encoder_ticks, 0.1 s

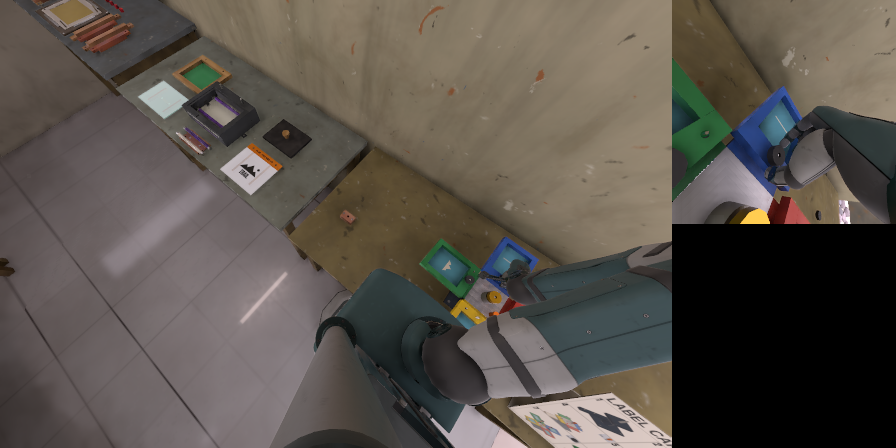R joints 22 44 137 -41 -27, 446 -157 943, -1 -29 -96, 100 -1 0, 22, tips 15 21 124, 15 73 125, 6 44 74. Torso joints 800. Base. Camera -18 210 1726, 27 24 -93, 66 -75 0
2297,2548,3606,1583,1740,22,15,21,124,15,73,125,6,44,74,800,0,0,2048

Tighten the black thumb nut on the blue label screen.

2297,2551,3607,1577,1734,22,15,21,124,15,73,125,6,44,74,800,0,0,2048
